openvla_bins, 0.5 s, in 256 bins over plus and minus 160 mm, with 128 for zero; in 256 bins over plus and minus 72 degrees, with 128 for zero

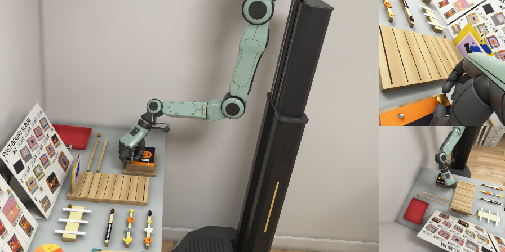R -254 159 1860, -15 89 43, -71 21 -68, 14, tips 22 33 128, 23 79 130, 8 53 90, -14 48 79. Base. Camera 1071, 12 -88 -46

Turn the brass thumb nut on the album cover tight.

128 129 126 138 60 93 29 128 128 128 128 128 128 128 128 128 128 128 128 128 128 128
